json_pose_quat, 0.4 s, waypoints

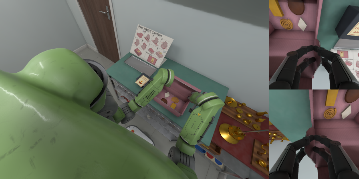R 544 -119 976, 58 0 -82, 1 100 0, 0, tips 19 -6 145, 18 6 146, -18 2 144, -18 -15 148. L 541 106 976, 56 1 -83, -3 100 0, 0, tips 18 4 145, 18 -8 146, -18 -2 144, -18 15 148. Base. Camera 82 42 1550, 38 31 -87, 64 -77 0
{"right": {"position": [0.544, -0.119, 0.976], "rotation": [0.302, 0.004, 0.953, -0.001], "gripper": 0.000, "thumb": [0.019, -0.006, 0.145], "index": [0.018, 0.006, 0.146], "middle": [-0.018, 0.002, 0.144], "ring": [-0.018, -0.015, 0.148]}, "left": {"position": [0.541, 0.106, 0.976], "rotation": [0.295, -0.013, 0.955, 0.003], "gripper": 0.000, "thumb": [0.018, 0.004, 0.145], "index": [0.018, -0.008, 0.146], "middle": [-0.018, -0.002, 0.144], "ring": [-0.018, 0.015, 0.148]}, "base": [0.000, 0.000, 0.000]}

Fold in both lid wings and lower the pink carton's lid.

{"right": {"position": [0.550, -0.091, 0.971], "rotation": [0.379, 0.055, 0.923, -0.014], "thumb": [0.019, 0.015, 0.133], "index": [0.018, -0.025, 0.126], "middle": [-0.018, -0.022, 0.128], "ring": [-0.018, 0.025, 0.124]}, "left": {"position": [0.549, 0.076, 0.970], "rotation": [0.378, -0.069, 0.923, 0.017], "thumb": [0.018, -0.017, 0.132], "index": [0.018, 0.024, 0.126], "middle": [-0.018, 0.022, 0.128], "ring": [-0.018, -0.025, 0.124]}}
